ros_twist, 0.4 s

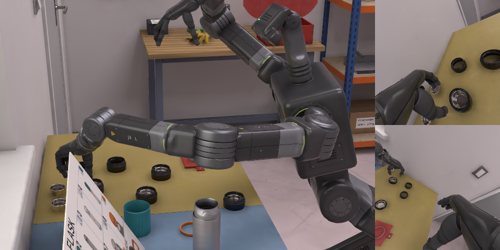R 446 -140 347, 0 0 -100, 100 0 0, 96, tips 15 -12 123, 21 106 124, 4 106 125, -13 107 122, -28 104 102. L 720 189 58, 6 -4 -100, -80 59 -8, 55, tips 16 -12 125, 24 -82 125, 6 -83 126, -10 -40 66, -21 -39 60. Base. Camera 424 1617 794, 0 -93 -38, -100 1 0

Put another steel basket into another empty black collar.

right_twist: {linear: {x: 0.002, y: 0.001, z: -0.001}, angular: {x: 0.00, y: 0.00, z: 0.00}}
right_gripper: {position: 0.096}
right_thumb: {thumb_x: 0.000, thumb_y: 0.000, thumb_z: 0.000}
right_index: {index_x: 0.000, index_y: 0.000, index_z: 0.000}
right_middle: {middle_x: 0.000, middle_y: 0.000, middle_z: 0.000}
right_ring: {ring_x: 0.000, ring_y: 0.000, ring_z: 0.000}
right_little: {little_x: 0.000, little_y: 0.000, little_z: 0.000}
left_twist: {linear: {x: 0.075, y: 0.152, z: -0.046}, angular: {x: 0.09, y: 0.13, z: 0.15}}
left_gripper: {position: 0.056}
left_thumb: {thumb_x: 0.000, thumb_y: 0.000, thumb_z: 0.000}
left_index: {index_x: 0.000, index_y: 0.000, index_z: 0.000}
left_middle: {middle_x: 0.000, middle_y: 0.000, middle_z: 0.000}
left_ring: {ring_x: 0.000, ring_y: 0.000, ring_z: 0.000}
left_little: {little_x: 0.000, little_y: 0.000, little_z: 0.000}
cmd_vel: {linear: {x: 0.000, y: 0.000}, angular: {z: 0.000}}
